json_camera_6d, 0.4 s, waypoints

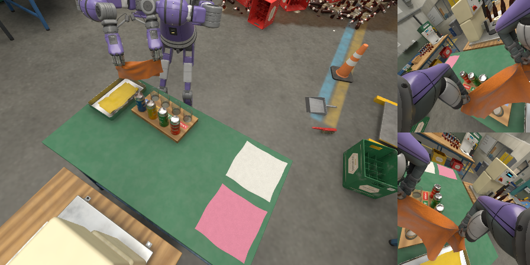R -371 -337 1028, -7 53 84, 27 82 -50, 0, tips 13 35 123, 18 45 124, 4 45 124, -13 47 122. L -222 -372 1060, -6 53 84, -27 -82 50, 0, tips 17 -36 123, 17 -48 125, 5 -44 124, -13 -47 122. Base. Camera 1035, 6 -53 -85
{"right": {"position": [-0.371, -0.337, 1.028], "rotation": [0.960, -0.197, 0.200, 0.273, 0.824, -0.497], "gripper": 0.000, "thumb": [0.013, 0.035, 0.123], "index": [0.018, 0.045, 0.124], "middle": [0.004, 0.045, 0.124], "ring": [-0.013, 0.047, 0.122]}, "left": {"position": [-0.222, -0.372, 1.060], "rotation": [-0.961, 0.197, -0.194, -0.270, -0.822, 0.502], "gripper": 0.000, "thumb": [0.017, -0.036, 0.123], "index": [0.017, -0.048, 0.125], "middle": [0.005, -0.044, 0.124], "ring": [-0.013, -0.047, 0.122]}, "base": [0.000, 0.000, 0.000]}

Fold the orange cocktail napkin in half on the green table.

{"right": {"position": [-0.370, -0.337, 1.028], "rotation": [0.960, -0.197, 0.200, 0.273, 0.824, -0.496], "gripper": 0.000, "thumb": [0.017, 0.053, 0.116], "index": [0.019, 0.035, 0.119], "middle": [0.005, 0.041, 0.121], "ring": [-0.013, 0.047, 0.122]}, "left": {"position": [-0.222, -0.371, 1.060], "rotation": [-0.961, 0.197, -0.194, -0.270, -0.822, 0.501], "gripper": 0.000, "thumb": [0.017, -0.052, 0.117], "index": [0.019, -0.035, 0.118], "middle": [0.005, -0.040, 0.122], "ring": [-0.013, -0.047, 0.122]}, "base": [-0.018, -0.040, 0.027]}
